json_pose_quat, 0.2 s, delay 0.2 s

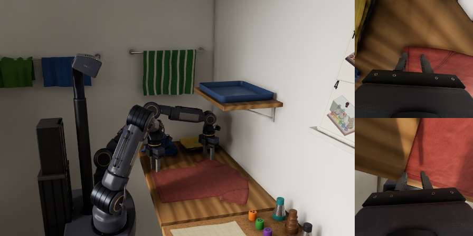R 303 115 28, 0 0 -100, 42 -91 0, 36. L 615 199 26, 0 0 -100, 51 -86 0, 36. Base. Camera 69 -1418 729, 22 94 -27, 97 -23 -1
{"right": {"position": [0.303, 0.115, 0.028], "rotation": [0.001, 0.977, 0.214, 0.000], "gripper": 0.036}, "left": {"position": [0.615, 0.199, 0.026], "rotation": [0.001, 0.964, 0.265, 0.001], "gripper": 0.036}, "base": [0.000, 0.000, 0.000]}

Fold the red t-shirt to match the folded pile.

{"right": {"position": [0.303, 0.113, 0.019]}, "left": {"position": [0.614, 0.198, 0.017]}}
